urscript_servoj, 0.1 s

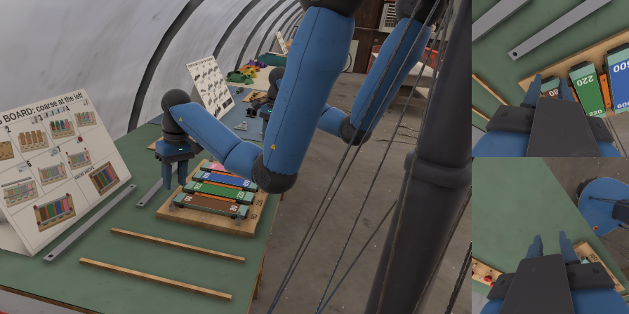R joints 0 9 105 0 -113 92, 481 -215 94, 2 0 -100, -100 3 -2, 36. L joints 5 3 107 0 -110 -12, 449 245 66, 0 0 -100, -13 -99 0, 36. Torso joints 709. Base. Camera -268 808 530, 61 -69 -38, -72 -69 9
servoj([-0.0009, 0.1546, 1.8412, 0.0022, -1.9796, 1.6001]) # right
rq_move(158) # right
servoj([0.0827, 0.0598, 1.8703, 0.0045, -1.9261, -0.2129]) # left
rq_move(158) # left
set_torso([0.709])
set_base([0.000, 0.000, 0.0000])

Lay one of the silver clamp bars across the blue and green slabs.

servoj([-0.0010, 0.1550, 1.8403, 0.0022, -1.9795, 1.6002]) # right
servoj([0.1136, 0.1198, 1.7803, 0.0065, -1.8983, -0.5312]) # left
set_base([0.000, 0.000, -0.0003])
